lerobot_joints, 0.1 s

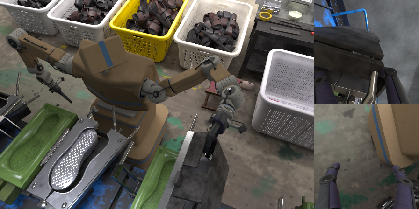R joints 18 113 -82 130 -10 1 25, 81 -436 362, -12 30 -95, 35 91 24, 126, tips 0 -74 146, 0 74 147. L joints 65 134 -30 91 -5 39 -62, 436 581 991, 98 -15 -11, 9 -12 99, 88, tips 0 0 141, 0 -104 128. Torso joints 56. Camera 816 571 1694, -56 -23 -80, -39 92 0
{"right_j1.pos": 18.3, "right_j2.pos": 112.8, "right_j3.pos": -81.9, "right_j4.pos": 130.1, "right_j5.pos": -10.5, "right_j6.pos": 0.6, "right_j7.pos": 25.0, "right_grip.pos": 100, "right_thumb_x.pos": 0.0, "right_thumb_y.pos": -74.4, "right_thumb_z.pos": 146.1, "right_index_x.pos": 0.0, "right_index_y.pos": 73.7, "right_index_z.pos": 146.7, "left_j1.pos": 64.6, "left_j2.pos": 134.1, "left_j3.pos": -29.9, "left_j4.pos": 90.5, "left_j5.pos": -4.6, "left_j6.pos": 38.5, "left_j7.pos": -61.6, "left_grip.pos": 70, "left_thumb_x.pos": 0.0, "left_thumb_y.pos": 0.2, "left_thumb_z.pos": 140.6, "left_index_x.pos": 0.0, "left_index_y.pos": -104.1, "left_index_z.pos": 127.8, "t1.pos": 56.3}

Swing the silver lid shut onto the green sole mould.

{"right_j1.pos": 18.3, "right_j2.pos": 112.7, "right_j3.pos": -82.0, "right_j4.pos": 130.0, "right_j5.pos": -10.3, "right_j6.pos": 0.8, "right_j7.pos": 24.8, "right_grip.pos": 100, "right_thumb_x.pos": 0.0, "right_thumb_y.pos": -74.4, "right_thumb_z.pos": 146.1, "right_index_x.pos": 0.0, "right_index_y.pos": 73.6, "right_index_z.pos": 146.8, "left_j1.pos": 67.8, "left_j2.pos": 137.7, "left_j3.pos": -27.6, "left_j4.pos": 99.9, "left_j5.pos": -9.0, "left_j6.pos": 32.6, "left_j7.pos": -63.6, "left_grip.pos": 76, "left_thumb_x.pos": 0.0, "left_thumb_y.pos": 10.3, "left_thumb_z.pos": 141.6, "left_index_x.pos": 0.0, "left_index_y.pos": -104.0, "left_index_z.pos": 127.9, "t1.pos": 56.4}
